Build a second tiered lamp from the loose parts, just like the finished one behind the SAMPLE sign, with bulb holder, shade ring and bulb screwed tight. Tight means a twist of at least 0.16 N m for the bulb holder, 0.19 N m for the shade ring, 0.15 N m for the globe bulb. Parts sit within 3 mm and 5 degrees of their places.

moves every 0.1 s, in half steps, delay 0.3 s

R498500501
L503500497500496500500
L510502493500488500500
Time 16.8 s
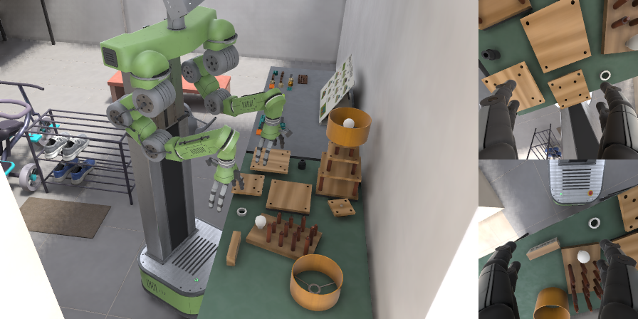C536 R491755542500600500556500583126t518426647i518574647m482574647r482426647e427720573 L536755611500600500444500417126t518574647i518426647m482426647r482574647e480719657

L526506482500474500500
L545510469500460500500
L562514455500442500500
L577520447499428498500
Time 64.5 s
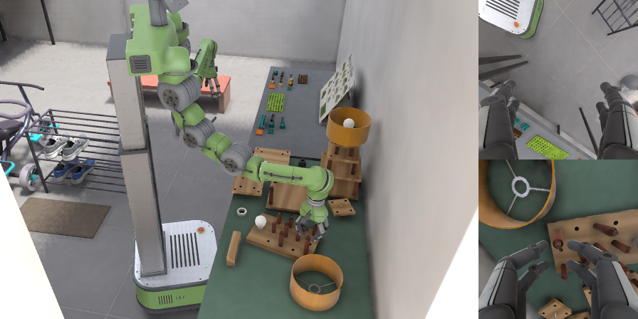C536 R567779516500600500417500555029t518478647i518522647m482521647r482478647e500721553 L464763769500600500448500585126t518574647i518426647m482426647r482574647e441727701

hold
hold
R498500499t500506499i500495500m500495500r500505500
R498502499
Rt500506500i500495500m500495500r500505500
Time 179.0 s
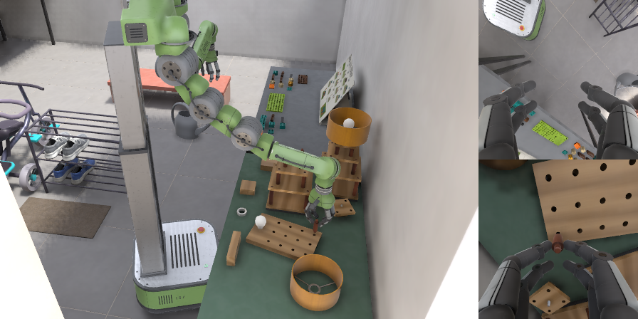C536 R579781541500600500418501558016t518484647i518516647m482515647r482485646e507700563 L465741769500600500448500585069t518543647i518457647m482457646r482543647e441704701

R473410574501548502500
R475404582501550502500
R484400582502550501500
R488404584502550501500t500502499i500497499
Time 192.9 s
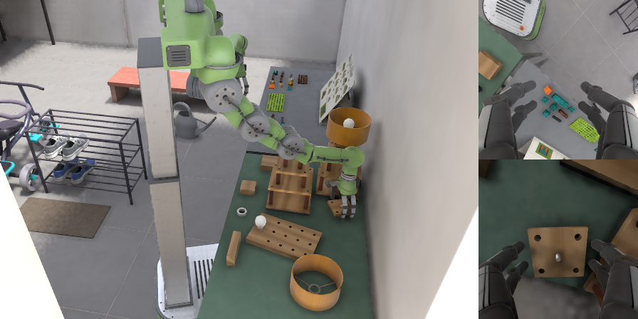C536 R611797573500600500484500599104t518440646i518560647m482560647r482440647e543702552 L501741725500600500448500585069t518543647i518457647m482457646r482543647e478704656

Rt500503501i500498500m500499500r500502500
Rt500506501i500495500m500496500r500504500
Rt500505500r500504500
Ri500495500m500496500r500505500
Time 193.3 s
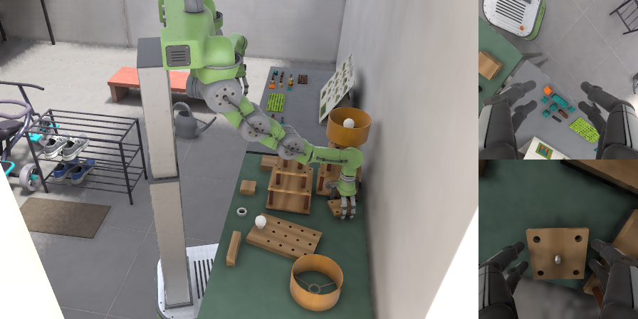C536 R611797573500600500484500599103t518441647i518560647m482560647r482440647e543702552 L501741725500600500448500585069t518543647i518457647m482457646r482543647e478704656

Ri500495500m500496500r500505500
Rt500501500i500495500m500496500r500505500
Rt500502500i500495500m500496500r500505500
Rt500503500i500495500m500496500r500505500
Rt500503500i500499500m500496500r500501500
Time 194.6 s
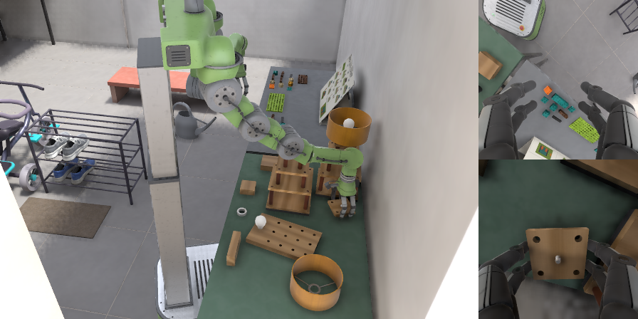C536 R611797573500600500484500599082t518450647i518548647m482548647r482451647e543702552 L501741725500600500448500585069t518543647i518457647m482457646r482543647e478704656

R499470498
R498466499
R498464499500502500500
R498464499500504500500
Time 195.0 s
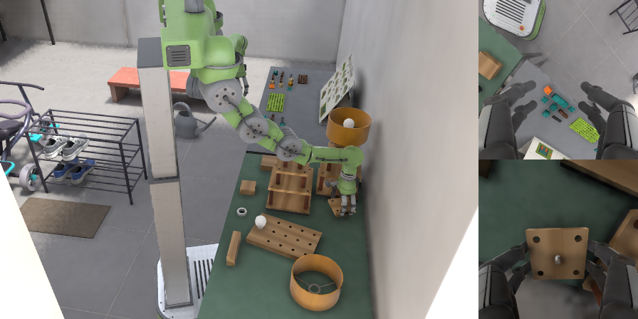C536 R611793573500600500484500599082t518451646i518548647m482548647r482451647e541704552 L501741725500600500448500585069t518543647i518457647m482457646r482543647e478704656

R498464499501504502500
R495462497501504502500
R495448497500506500500
R489432499500508500500
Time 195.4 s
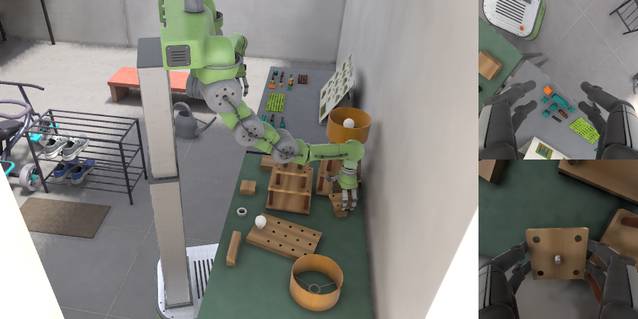C536 R611786573500600500486500599082t518451646i518548647m482548647r482451647e538705551 L501741725500600500448500585069t518543647i518457647m482457646r482543647e478704656

R484408502500510500500
R476392503499512502500
R462386505499514502500
R448390506501514502500
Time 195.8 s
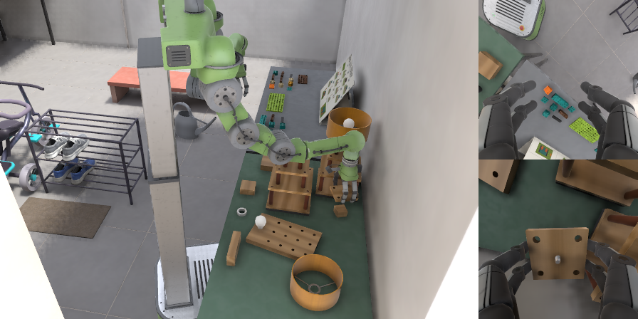C536 R609772573501600500491500600082t518451646i518548647m482548647r482451647e534706550 L501741725500600500448500585069t518543647i518457647m482457646r482543647e478704656

R432400511501514502500
R421408516499512502500
R408424522499514502500
R398438529499514502500
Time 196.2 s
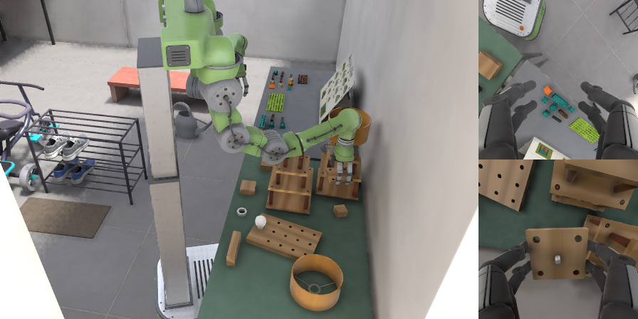C536 R599750575501600501501499600082t518451646i518548647m482548647r482451647e527705549 L501741725500600500448500585069t518543647i518457647m482457646r482543647e478704656

R391456535499514504500
R390470544499512504500
R401480553499512504500
R415484561499512502500
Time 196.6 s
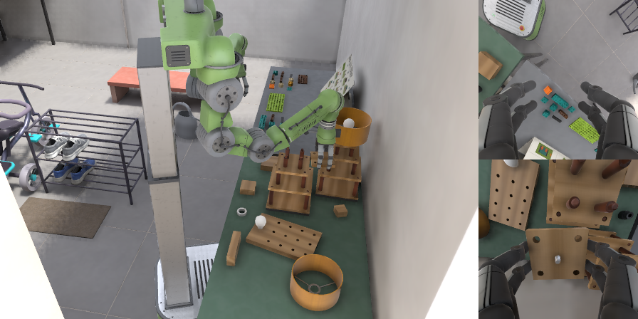C536 R579736581502600500511500599082t518451646i518548647m482548647r482451647e514702549 L501741725500600500448500585069t518543647i518457647m482457646r482543647e478704656

R441500554501510502500
R462518542501506502500
R482528524
R494526508
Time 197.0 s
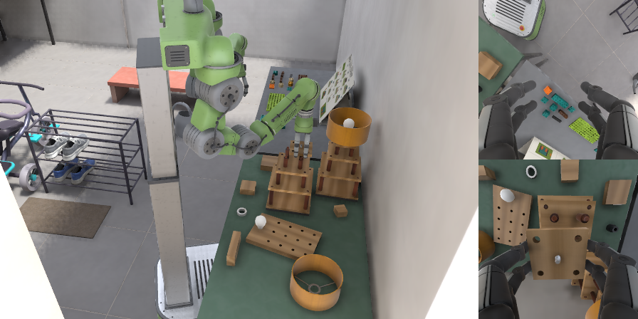C536 R562734592501600500519500598082t518451646i518548647m482548647r482451647e504700549 L501741725500600500448500585069t518543647i518457647m482457646r482543647e478704656

R498516499
hold
hold
hold
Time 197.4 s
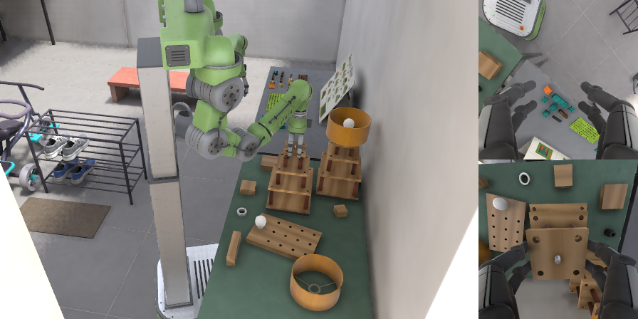C536 R560739596500600500520500598082t518451646i518548647m482548647r482451647e504704550 L501741725500600500448500585069t518543647i518457647m482457646r482543647e478704656

R498506501500502500500
R499512502
R500516500
R499516498e497508497
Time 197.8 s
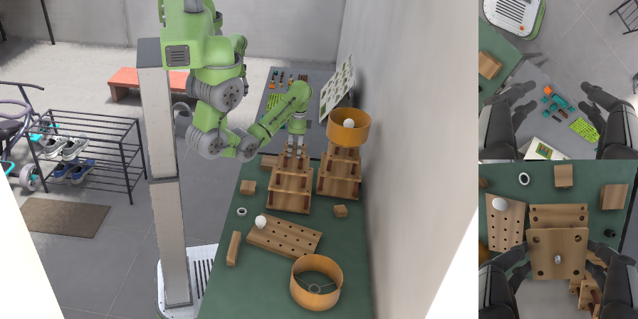C536 R559739596500600500521500598082t518451646i518548647m482548647r482451647e504704550 L501741725500600500448500585069t518543647i518457647m482457646r482543647e478704656

R497516497e496504495
R498512499e497502497
R498508499e499502498
hold
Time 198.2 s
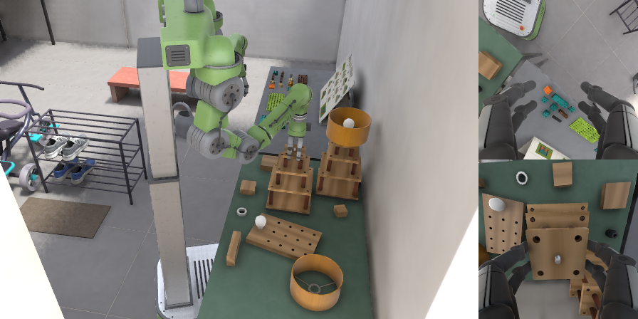C536 R560743596500600500521500598082t518451646i518548647m482548647r482451647e504706550 L501741725500600500448500585069t518543647i518457647m482457646r482543647e478704656

R499500496
hold
hold
Rt500526498i500461493m500461493r500540493 L501498496t500499500i500501500m500501501
Rt500513500i500481499m500481499r500520499 L507504490t500494500i500506500m500507501r500494500
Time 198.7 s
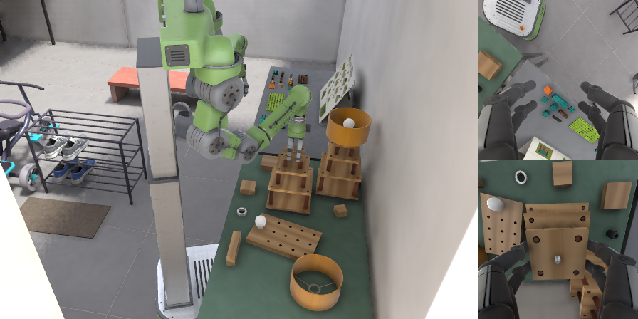C536 R560744596500600500521500598082t518451646i518548647m482548647r482451647e504706550 L501741725500600500448500585069t518543647i518457647m482457646r482543647e478704656

R498498499t500499500i500500501m500500501r500500501 L519512480t500488500i500512500m500512500r500488500e503506489
Ri500501500m500501500r500499500 L538526464t500488500i500512500m500512500r500488500e504508476
Rt500499500i500501500m500501500r500499500 L559538450t500496499i500506499m500505499r500495499e505516467
R499498496t500499500i500501500m500501500r500499500 L577552433500498500500t500488497i500518496m500518496r500482496
Rt500497500i500502500m500503500r500498500 L588560421t500498500i500502500m500503500r500497500
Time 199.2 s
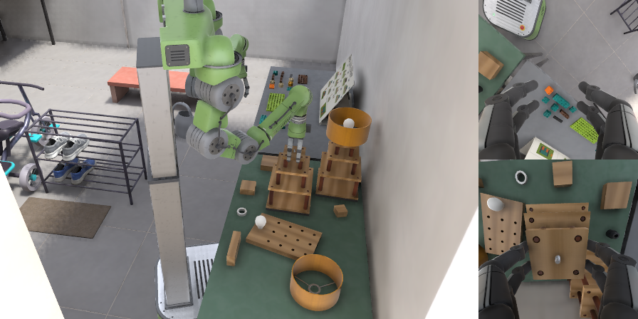C536 R560743597500600500521500598085t518449647i518550647m482550647r482449647e504706550 L504743722500600500448500585053t518534647i518465647m482465647r482535647e478705653

Rt500491500i500509500m500509500r500491500 L594562415t500491498i500512497m500512497r500487497
Ri500509500m500509500 L596560415499498498500t500504502i500494502m500494502r500506502
R498488499t500495500r500495500e500484500 L596556413
R499474498t500499500m500502499e499472498 L595554411
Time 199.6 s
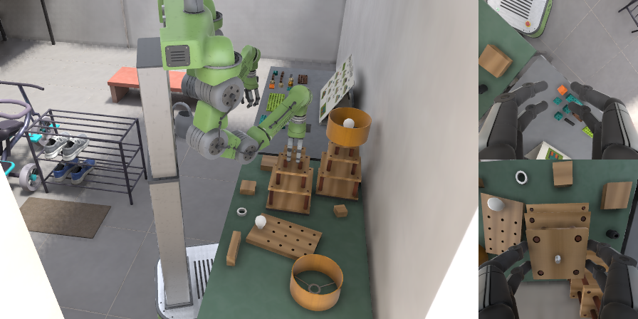C536 R560743596500600500521500598090t518446647i518552647m482552647r482447647e503706550 L521754708499600500447500585034t518526645i518476645m482476645r482524645e480712646

R500464494e501464498 L597552410t500502500
R504462486502502499500e501464496 L597552408501498496500r500501500
R516470462500508500500e501468487 L597552408e515512494
R532484435501516502500e503476482 L594552407e542504494
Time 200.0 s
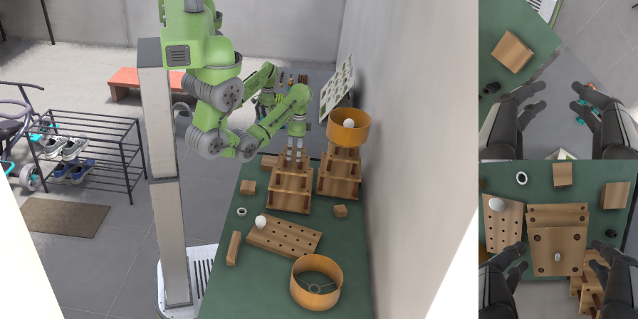C536 R560740596500600500521500598104t518440647i518560647m482560647r482440647e503701549 L541767691498600500446499584041t518529647i518472647m482472647r482528647e484718643

R547498410501524502500 L596550406499498498500
R557510392500532500500 L595548409
R557516380499536498500e507498473 L583542418
R551516373498538499500 L568536431
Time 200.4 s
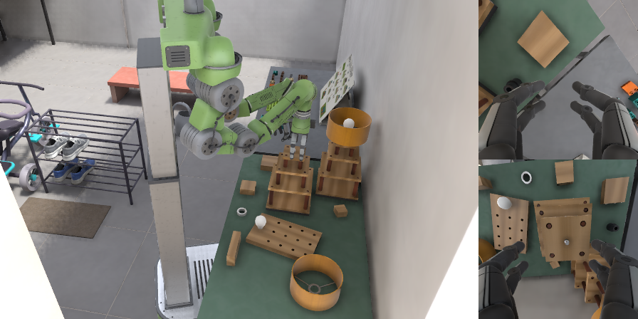C536 R566735584499600501531500595105t518440647i518560647m482560646r482440647e504696546 L564779669499600500445499584042t518529647i518471647m482471647r482529647e493719641

R538516369498538499500 L547524452
R528514365498538499500 L529512469499498496500
R518512364498538499500 L513504486
R509510362498538501500
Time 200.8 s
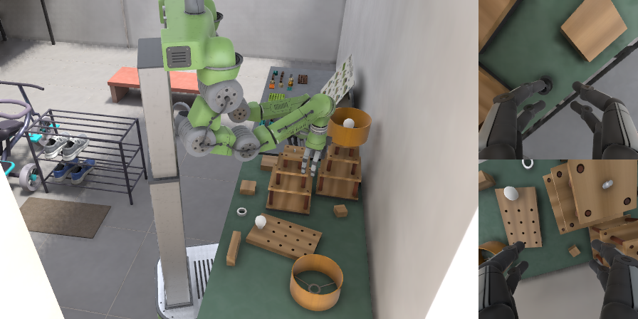C536 R576738562499600501552500585105t518440647i518560647m482560646r482440647e505697540 L577787656499600501445499583042t518529646i518471647m482471647r482529647e504717639

R499508363498538501500
R491508363498538499500
R476510365498538499500
R465510369498538499500e487502477
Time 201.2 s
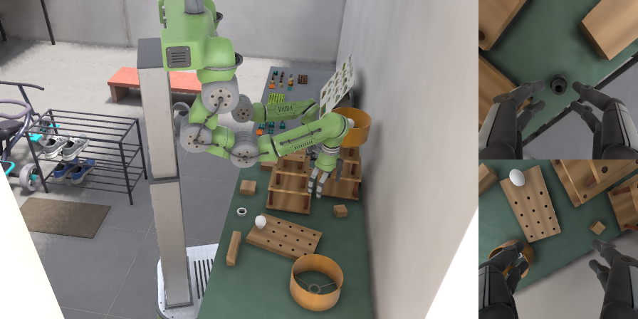C536 R579741530499600501575500566105t518440647i518560647m482560646r482440647e505699534 L580788653500600500444500583042t518529646i518471647m482471647r482529647e505717639

R450512373498536501500
R439512378498536501500
R424516386498538501500
R415516391496538501500
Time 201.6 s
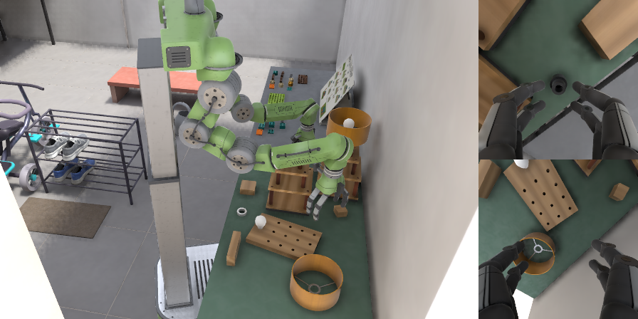C536 R575743506500600501589499546105t518440647i518560647m482560646r482440647e503699529 L580788653500600500444500583042t518529646i518471647m482471647r482529647e505716639

R410516396496538501500
R410516403498536501500
R420514417498532501500
R433512432499526502500
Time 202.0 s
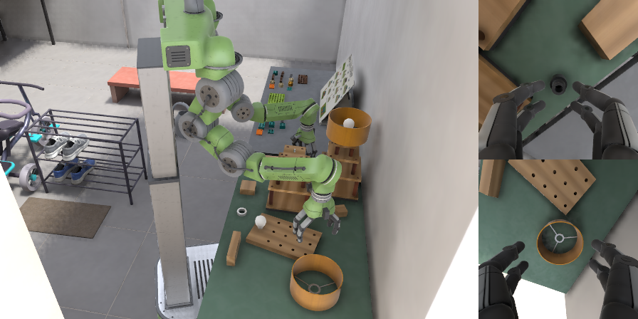C536 R559746483500600501598499521105t518440647i518560647m482560646r482440647e497702526 L580788653500600500444500583042t518529646i518471647m482471647r482529647e505717639

R453508453499518502500
R471504471498512501500
R486500487
R493498498498502501500
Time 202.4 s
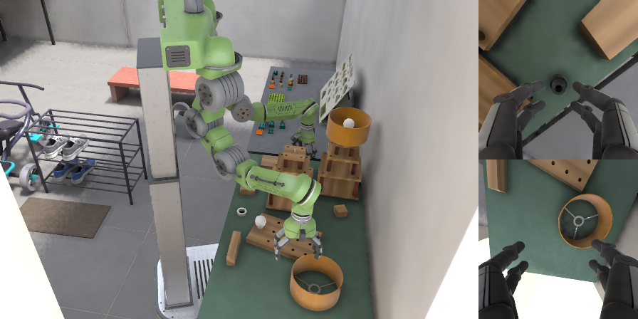C536 R544749466500600501600500500105t518440647i518560647m482560646r482440647e495703524 L580788653500600500444500583042t518529646i518471647m482471647r482529647e505716639

hold
hold
hold
hold
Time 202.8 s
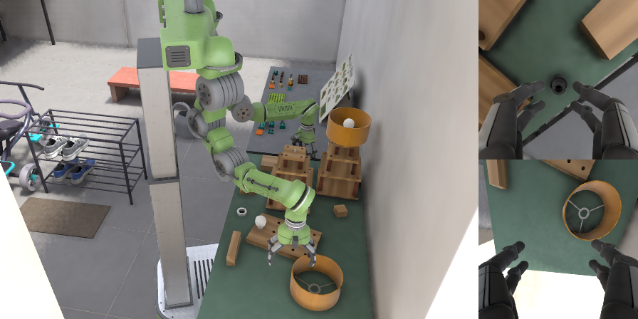C536 R541750464500600500600500496105t518440647i518560647m482560646r482440647e495704523 L580788653500600500444500583042t518529646i518471647m482471647r482529647e505716639

hold
R499498502 L497500503
hold
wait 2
L498508501
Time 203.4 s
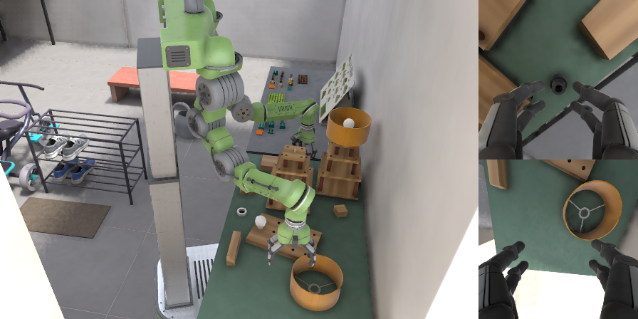C536 R541750464500600500600500496105t518440647i518560647m482560646r482440647e495703524 L580788653500600500444500583042t518529646i518471647m482471647r482529647e505717639

R498500501 L498518501
L498534501
L498542501
L498544501
L498540501
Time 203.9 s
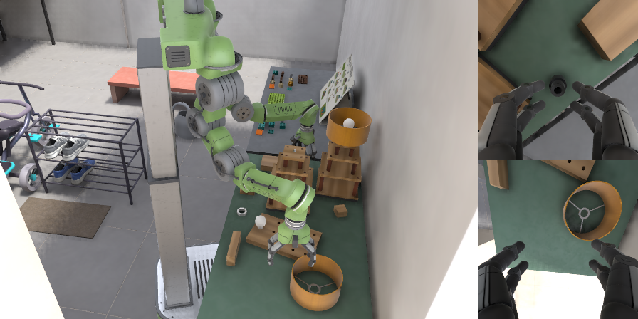C536 R541750464500600500600500496105t518440647i518560647m482560646r482440647e495704524 L580791654500600500444500583042t518529646i518471647m482471647r482529647e505717639

L499530502
L498520501
L498508501
hold
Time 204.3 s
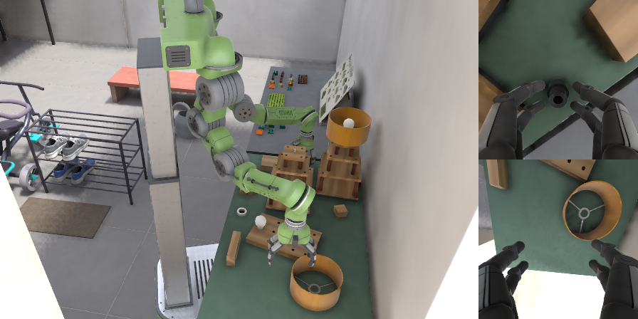C536 R541750464500600500600500496105t518440647i518560647m482560646r482440647e495704524 L580801654500600500444500583042t518529646i518471647m482471647r482529647e507717640

hold
Lt500497500i500503500m500503500r500497500
Lt500495500i500505500m500505500r500495500
Li500505500m500505500r500495500
